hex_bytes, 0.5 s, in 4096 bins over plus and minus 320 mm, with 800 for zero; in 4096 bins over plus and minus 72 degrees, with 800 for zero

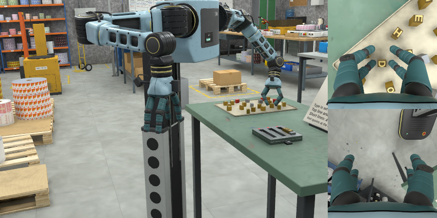R -13 298 1001, 0 100 0, 46 0 89, 112, tips 19 -66 131, 19 66 131, -19 66 131, -19 -66 131. L 549 474 1863, -18 90 -39, -91 -1 41, 29, tips 19 23 131, 19 -23 131, -19 -22 131, -19 22 131. Base. Camera 1369, -1 25 97, 100 4 0

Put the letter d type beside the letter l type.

800800800800800800000800800800800800800800800800800800800800800800800800800EEF8007B67F38008637ED8008597EC80079D7EC800800800
